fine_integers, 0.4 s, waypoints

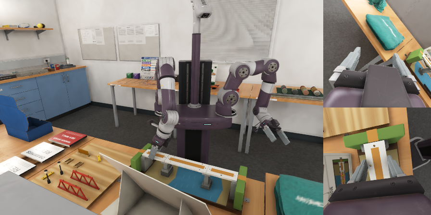R 382 -205 104, -13 -37 -92, -94 34 0, 58. L 221 444 108, 89 22 -41, 38 -86 36, 94. Base. Camera 1200 -49 651, -93 -13 -35, -13 99 -3
38170,-20494,10363,16111,-22877,3288,5758,22064,44382,10754,24349,8105,16578,9400,0,0,0

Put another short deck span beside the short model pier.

38151,-20505,10329,16107,-22870,3297,7057,22083,44377,10749,24366,8094,16587,9400,0,-3,-1
